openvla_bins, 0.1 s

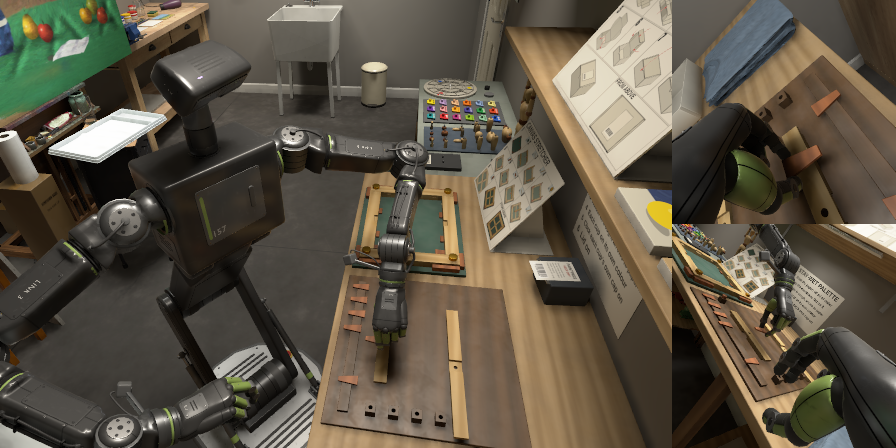R -183 346 825, 43 49 76, 69 -72 7, 36, tips 15 22 124, 24 72 125, 6 72 125, -10 40 66, -22 39 59. L 110 273 1029, 6 79 60, 19 -60 78, 9, tips 15 -30 124, 15 -65 125, 7 -44 68, -10 -41 60, -21 -40 55. Base. Camera 926, -3 -79 -61

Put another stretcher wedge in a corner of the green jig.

128 128 128 128 128 128 95 128 128 128 128 128 128 128 128 128 128 128 128 128 128 128 131 115 145 127 129 128 0 128 128 128 128 128 128 128 128 128 128 128 128 128 128 128 128 128 128
